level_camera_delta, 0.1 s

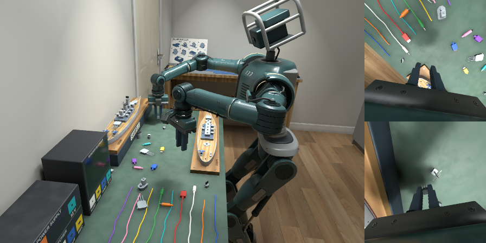R -119 609 1394, 0 100 1, 99 0 13, 14. L 11 502 877, 0 100 0, -55 0 83, 25. Base. Camera 655, 1 42 91, 100 -3 0

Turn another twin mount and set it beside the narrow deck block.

R549484472500469499496 L500500500 B500500500
